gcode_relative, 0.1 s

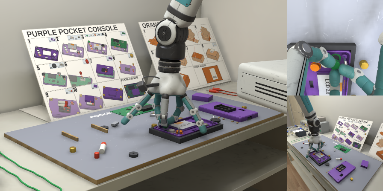R 404 252 38, -1 5 -100, 80 -60 -4, 12, tips 0 -13 132, 107 -34 134, 8 11 133, -9 11 132, -104 -34 137. Base. Camera -617 859 424, 86 -45 -25, -46 -89 2

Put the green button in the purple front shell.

G91 G1 X-0.3 Y0.1 Z-3.5 A0.0 B0.0 C0.0 S9.2
